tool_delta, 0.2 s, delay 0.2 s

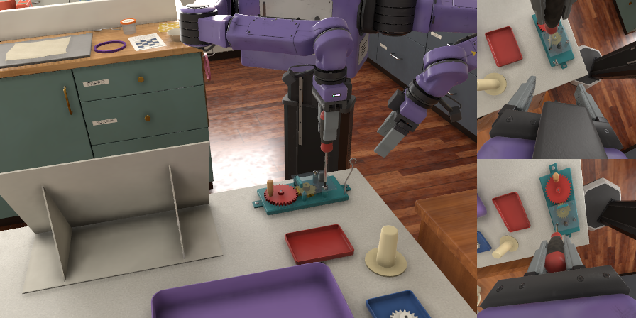R 171 533 968, -1 100 -1, -14 1 99, 30. L 298 560 958, -47 87 15, 31 0 95, 80. Base. Camera 730, -3 52 85, 100 6 0

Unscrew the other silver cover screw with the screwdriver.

R500501503499498368490 L500500500 B500500500
